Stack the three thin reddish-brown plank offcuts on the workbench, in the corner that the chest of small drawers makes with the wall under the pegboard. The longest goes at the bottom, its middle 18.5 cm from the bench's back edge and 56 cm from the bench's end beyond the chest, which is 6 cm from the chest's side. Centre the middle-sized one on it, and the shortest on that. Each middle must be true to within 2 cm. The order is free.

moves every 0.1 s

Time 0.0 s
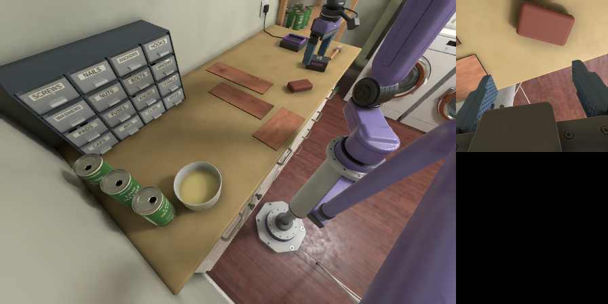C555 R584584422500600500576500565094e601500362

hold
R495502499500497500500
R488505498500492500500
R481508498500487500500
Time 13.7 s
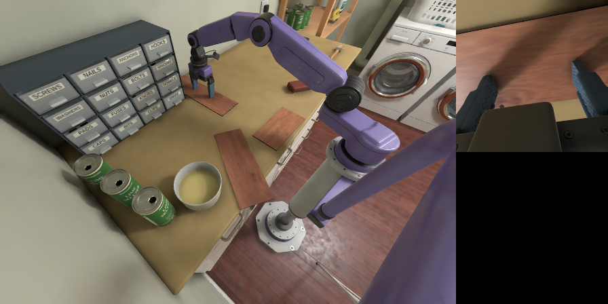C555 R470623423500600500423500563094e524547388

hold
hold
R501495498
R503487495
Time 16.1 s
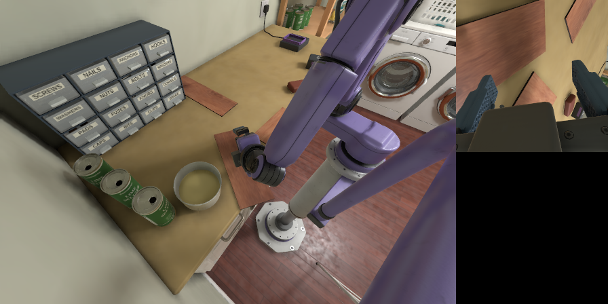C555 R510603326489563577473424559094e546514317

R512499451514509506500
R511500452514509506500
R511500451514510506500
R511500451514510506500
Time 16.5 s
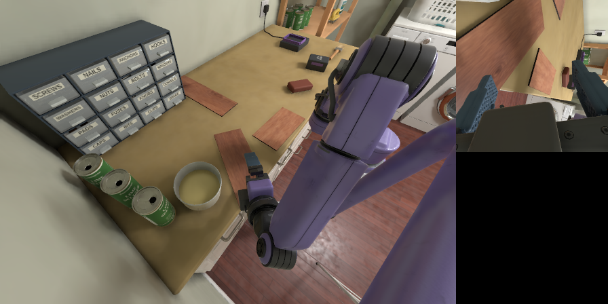C555 R515603304496544590489410543094e541526294

R511501452515509506500
R510504454515508506500
R508515467515506505500e490539456
R505527482516504503500e487541458
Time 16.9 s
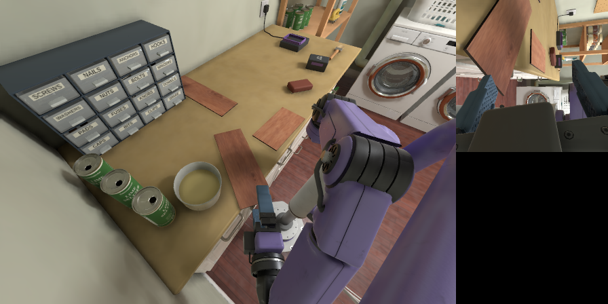C555 R519607286503521598500402521094e537542273

R502535495515502501500e486542463
R501537503513501500500e487541469
R500531505510500499500e489534476
R500522504507500499500e493525484
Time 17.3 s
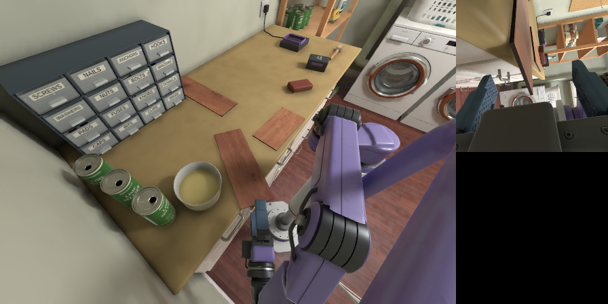C555 R519622287505502600500400502094e531560259

R500512502e496513492
R500504500501500500500
R500500500
hold
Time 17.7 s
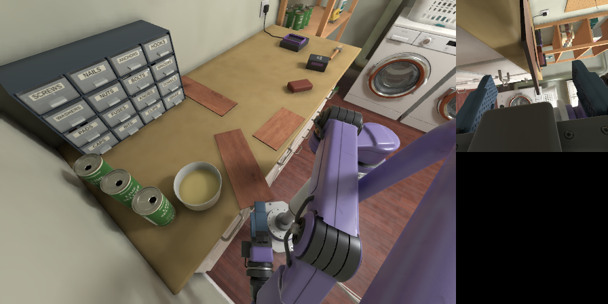C555 R519624287505499600500400499094e530563257

R500500501499500500460
R500500507499500500460
R501500514500500500460
R501499518500500500460
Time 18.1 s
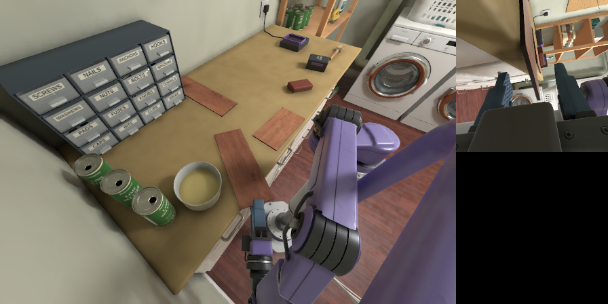C555 R519624292505500600500400500040e529561259

R501500517500500500476
R500500511
hold
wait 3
R500500500500500500470
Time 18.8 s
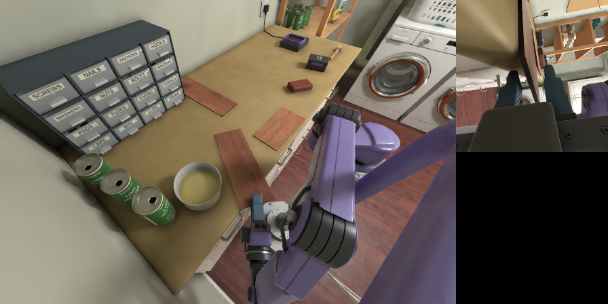C555 R519624295505500600500400500030e529561260

hold
hold
hold
hold
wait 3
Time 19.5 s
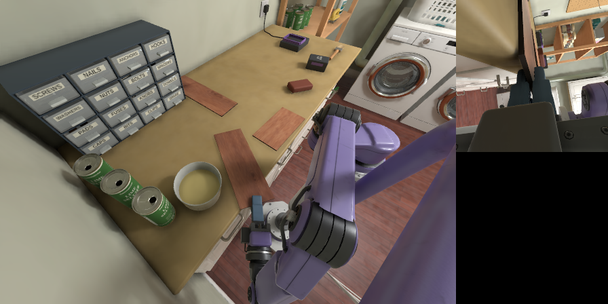C555 R519624295505500600500400500008e529561260

R500492501
R501481503
R501469508500499500500
R501461515
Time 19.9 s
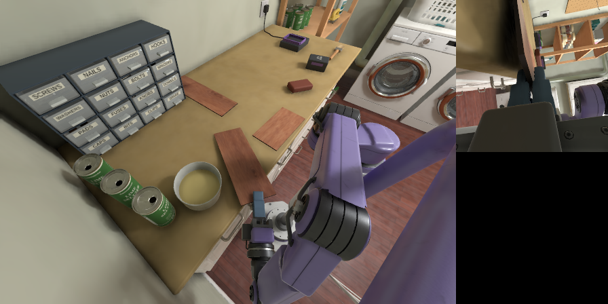C555 R520616297504501600500400501008e530553263

R503463528501497500500
R505472540500495500500
R506484547500494499500
R506494550500494499500
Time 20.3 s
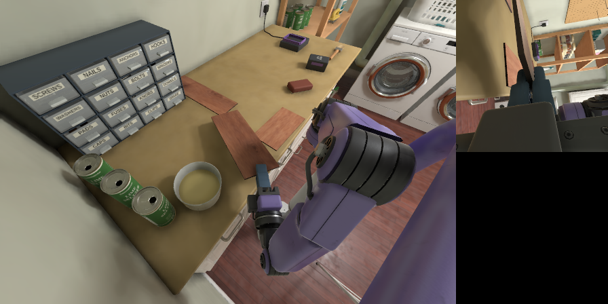C555 R522604316496504600498400504008e533535276

R503499552499493499500
R500500553499493500500
R496501552499494500500
R492501552499494499500
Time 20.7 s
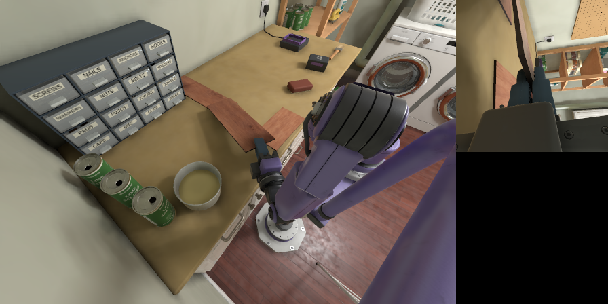C555 R522604337486507599496400507008e532532284

R488500551500494499500
R485500550500494500500
R484501549499495500500e487500545
R485501545499495500500e495499550
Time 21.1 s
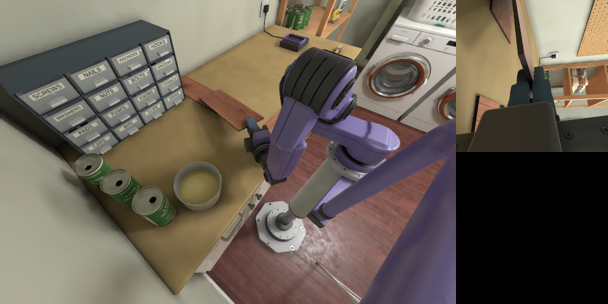C555 R515604362476511596493401510008e526530307

R488500534500496500500e499500540
R492500521500497500500e499501525
R495499510
R498499503
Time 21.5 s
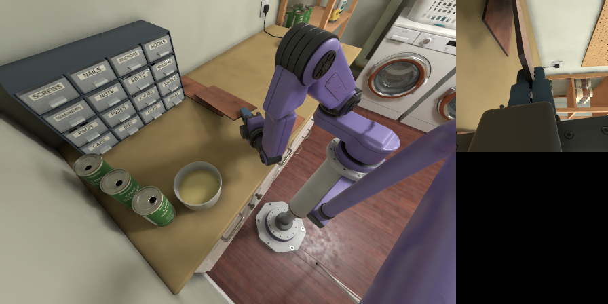C555 R512604370472513595492401511008e527529314

R500500501502500501500
hold
R500499500
hold
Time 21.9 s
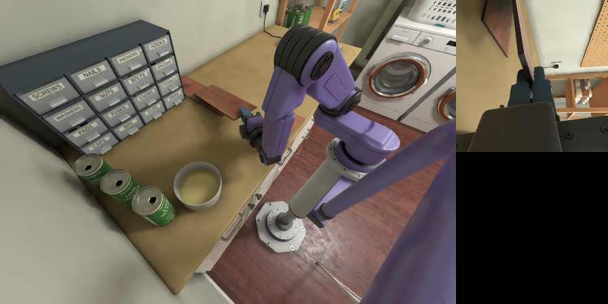C555 R512604370472512595492401510008e526530314

R500499500502501502500
R498499503502500502500
R494500510501497501500
R490500520500495500500e502499526
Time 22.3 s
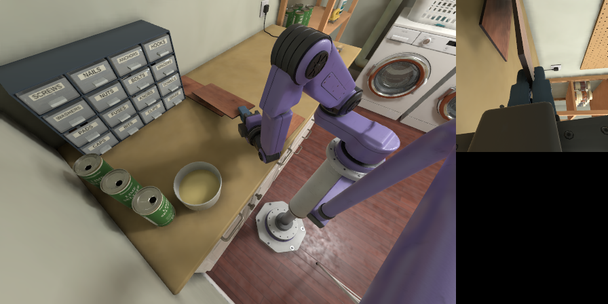C555 R510604373469511595493401509008e525531316

R486500530501494500500e502499538
R482499535501493501500e498501543
R481500537501492501500e496501544
R481500538501492501500
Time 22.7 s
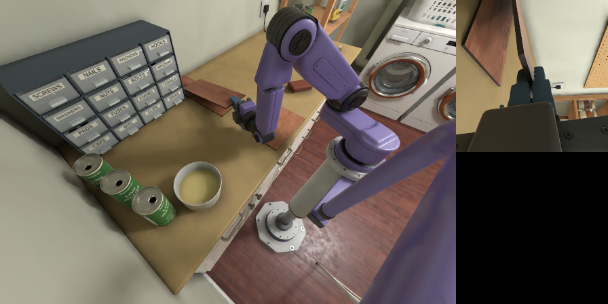C555 R502605391457512589492401509008e526530340

R482500537501492501500
R483500531501493501500
R485502522501496501500
R487504514501498501500
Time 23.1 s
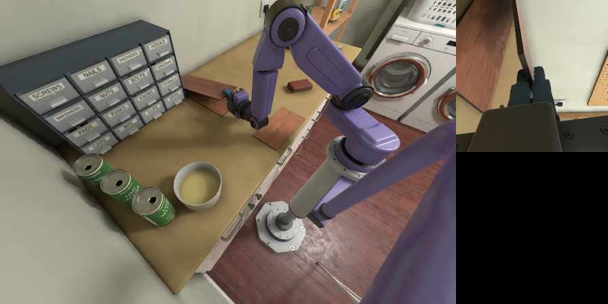C555 R496606401451512586491401508008e527531351

R489505508
R490506505500500500500
R492506503499500497500
R495503502498499497500
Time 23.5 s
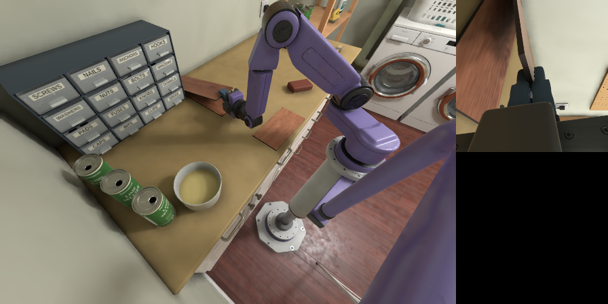C555 R492608403450514586488401509008e526533354

R498502501
hold
hold
hold
R500500500499500499534
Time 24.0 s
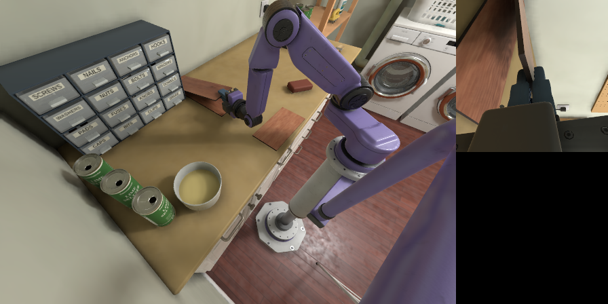C555 R491609403450515585488401510008e526533355

hold
hold
hold
R500500500
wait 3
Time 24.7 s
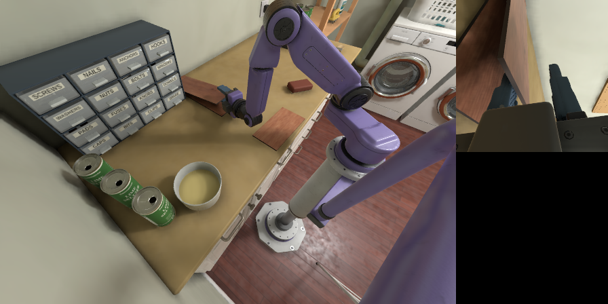C555 R491609403450516585487401511042e526532355

R500503501495501498500
R500506502489501495500
R500508502485501493500
R500509502484501493500
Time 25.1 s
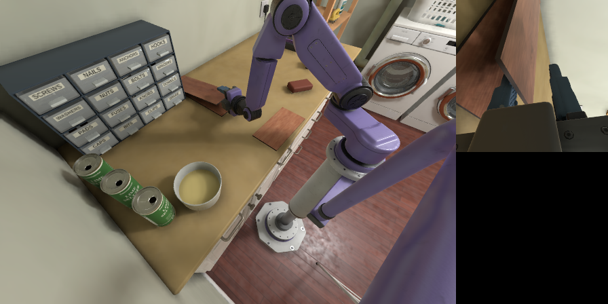C555 R491611404453531582481405525042e530527356

R499509501484500492500
R499509501483500492500
R500509501483501493500
R501508501484501492500
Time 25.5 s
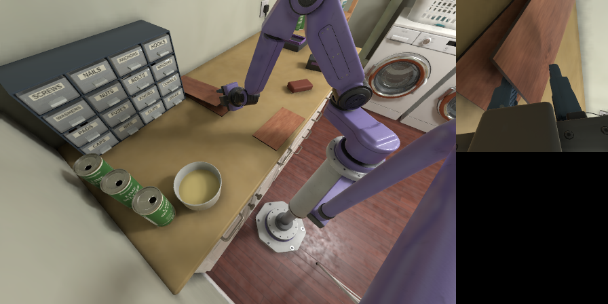C555 R491615405459556572471417548042e537519360

R501507499484501491500
R502506497484500491500
R503504495484500491500
R503503494484500491500
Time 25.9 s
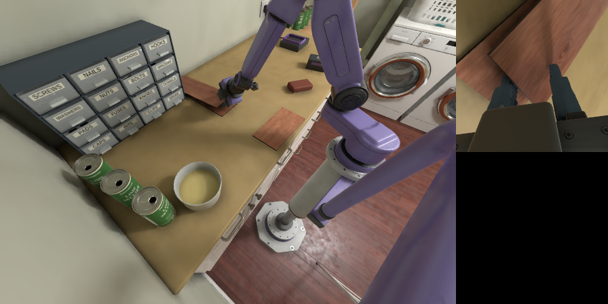C555 R492618403469577555461436567042e541514364

R504502492488500494500
R505498490493500496500
R506488490
R506478490499500499500
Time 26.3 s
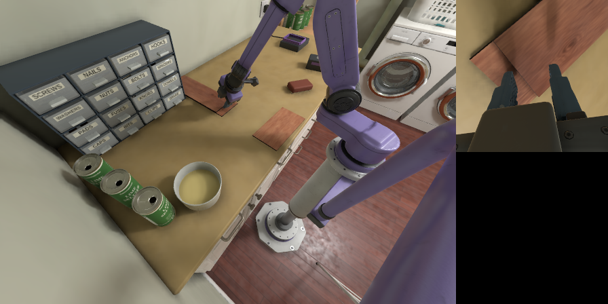C555 R495615399474586545457448574042e545508360

R505476492
R504481495
R502490498
hold
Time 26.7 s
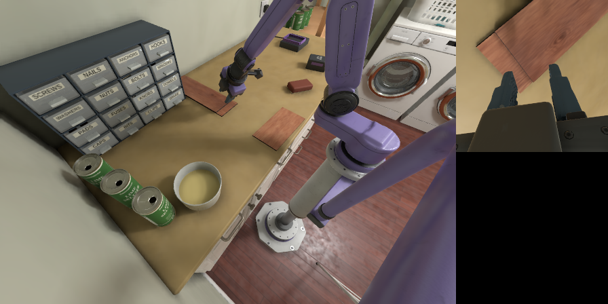C555 R496608397474586545457449574042e549506357

hold
R500500500
R501500499500500500540
R507501497498504500540
R514501495496509501540
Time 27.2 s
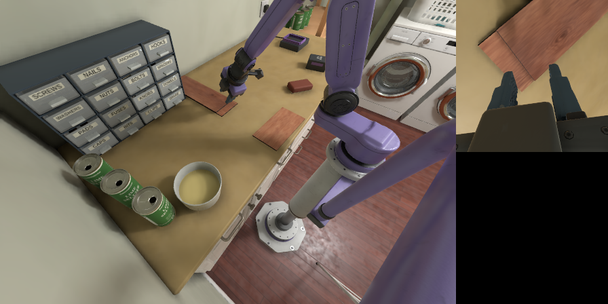C555 R497608396476586544459450576042e550505357

R520501493494512501540
R523502492493514501538
R524503491493515501500
R525503490493516500500
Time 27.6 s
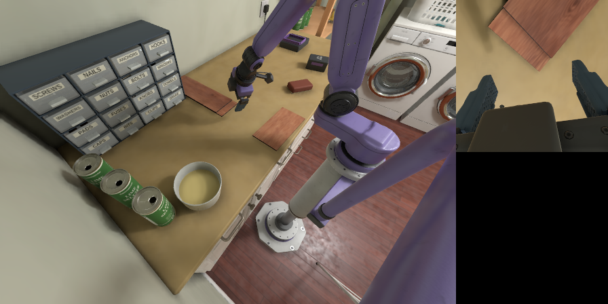C555 R507609393482590540477457587094e555503355

R524503490492516500500
R524502491492515500500
R525502491493515500500
R524503490493515501500
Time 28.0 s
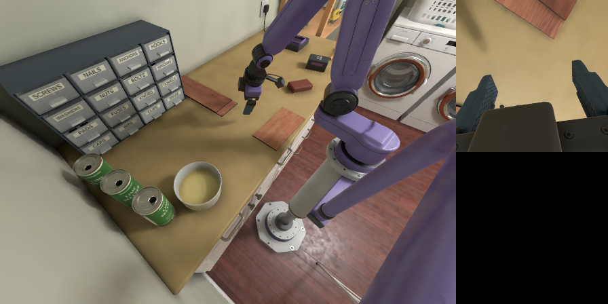C555 R518610388491594533499467594094e560502354

R523502490493516501500
R523502490493515500500
R524502490493515500500
R524502491493515501500
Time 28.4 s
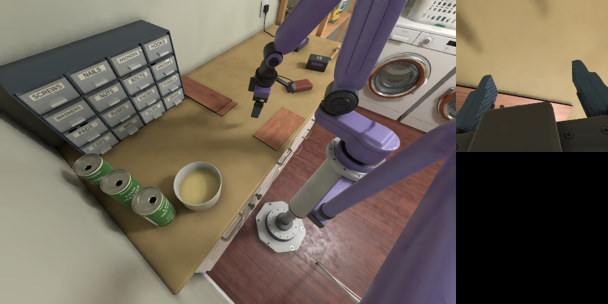C555 R528610384496597524522478595094e567501353

R523502491493515501500e519499506
R523502490493515500500e522500512
R523502490492515500500e523500511
R523502490492515501500e522500509
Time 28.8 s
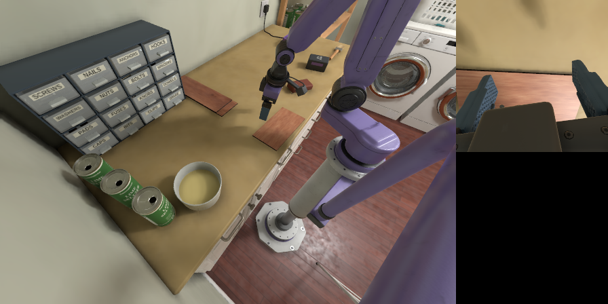C555 R539611379500599513544488589094e576500356

R523502489493515501500e523500507
R523502489493515501500e522500505
R520501491493513500500e519500504
R516501493494510500500e515500503
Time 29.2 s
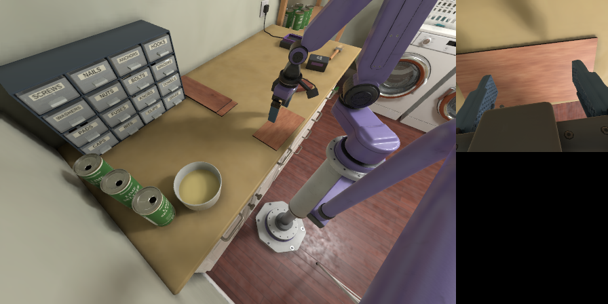C555 R548612375500600503563498578094e585500359

R509501496497506500500
R503500499499502500500
hold
hold
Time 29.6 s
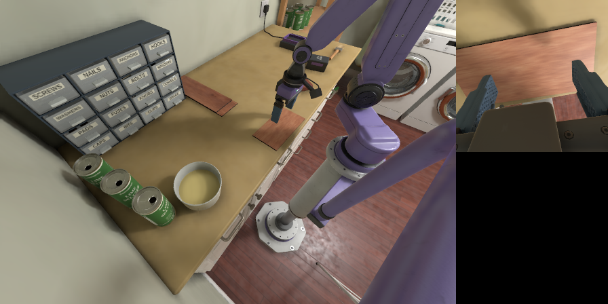C555 R551612374500600500567500574094e588500359

R500506500
R500513500
R501518499
R502521499
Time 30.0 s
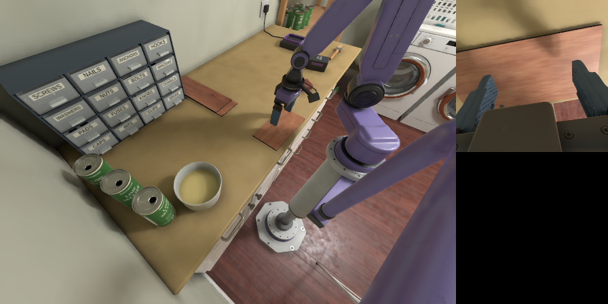C555 R551617374500600500567500574094e582502361

R502517500500501500500
R501511500
R500508500e496505503
R500506500e499505502
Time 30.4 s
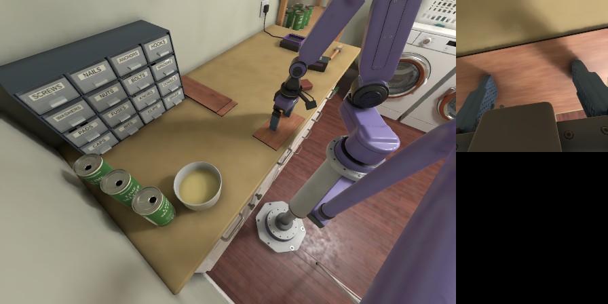C555 R552623374500600500568500573094e577504364

R499504500
hold
hold
R495504494500496500500
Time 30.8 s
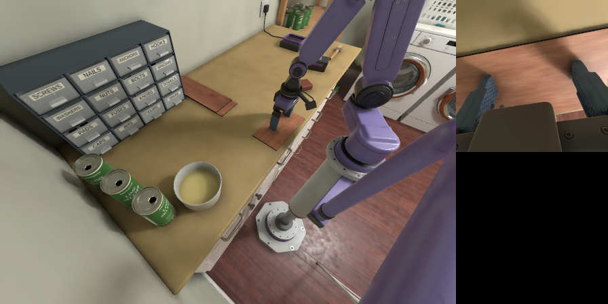C555 R551623373500600500568500574094e578505364

R489504488500492500500e492504495
R484504481500488500500e491506491
R480504475500485500500e488506488
R477504471500483500500e485506487
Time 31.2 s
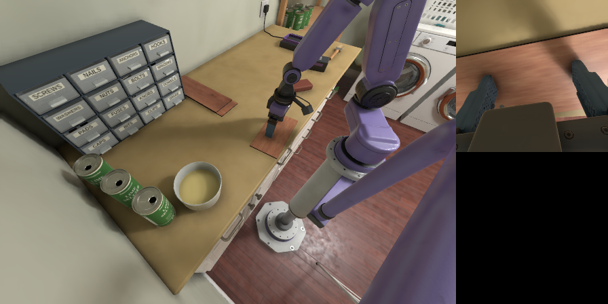C555 R543623364500600500552500585094e575506360

R476504470500483500500
R476504470500483500500
R476504470500482500500
R477504469500482500500
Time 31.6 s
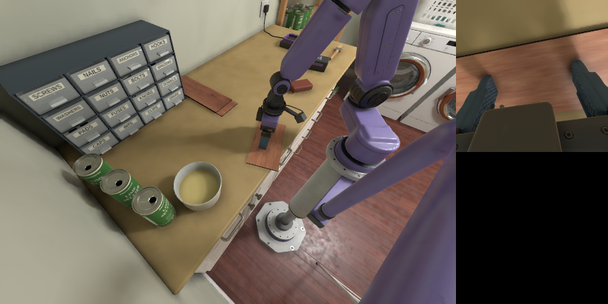C555 R533623352500600500529500596094e568508354

R477504469500482500500
R476504469500482500500
R476504469500482500500
R477504469500482500500
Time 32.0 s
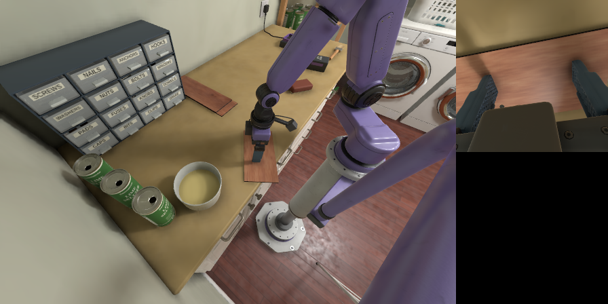C555 R522623338500600500503500600094e560510348

R477504469500482500500
R477504469500483500500
R479504470500484500500
R483504476500487500500
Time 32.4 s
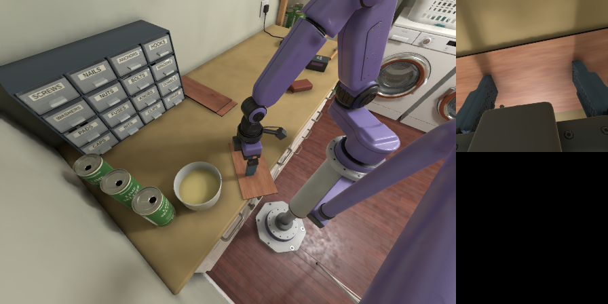C555 R512623325500600500479500598094e552512341

R488504483500490500500
R494504491
hold
hold
R501495498
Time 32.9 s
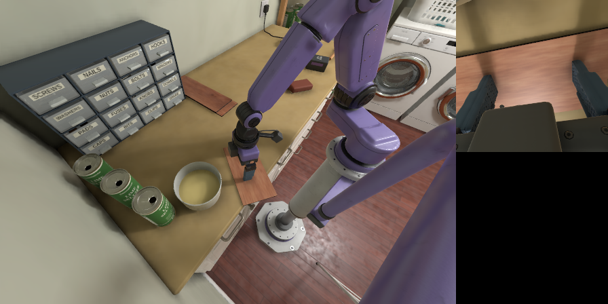C555 R510623322500600500473500596094e550513338

R502486496501499500500
R504477491506501501500
R505474486512502502500
R505478482516503502500
